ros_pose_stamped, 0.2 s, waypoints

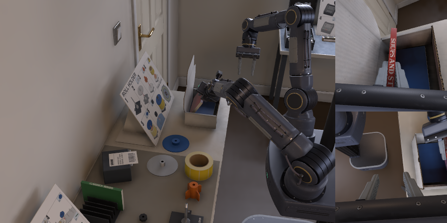R 290 -444 218, 1 53 -85, 100 -3 0, 50. L 486 -378 112, 34 -70 -63, -87 3 -50, 13. Base. Camera 373 1238 1141, 14 -81 -57, -98 -17 0
right_pose: {position: {x: 0.2897, y: -0.4438, z: 0.2179}, orientation: {x: -0.692, y: -0.667, z: -0.197, w: 0.193}}
right_gripper: {position: 0.0496}
left_pose: {position: {x: 0.4859, y: -0.3776, z: 0.1124}, orientation: {x: 0.554, y: -0.713, z: 0.420, w: 0.089}}
left_gripper: {position: 0.0126}
base: {forward: 0.0000, left: 0.0000, turn_left: 0.000}

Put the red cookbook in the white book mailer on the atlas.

right_pose: {position: {x: 0.2896, y: -0.4439, z: 0.2178}, orientation: {x: -0.696, y: -0.662, z: -0.197, w: 0.195}}
left_pose: {position: {x: 0.4889, y: -0.3772, z: 0.1063}, orientation: {x: 0.559, y: -0.711, z: 0.418, w: 0.087}}
left_gripper: {position: 0.0526}
base: {forward: -0.0006, left: 0.0000, turn_left: 0.000}
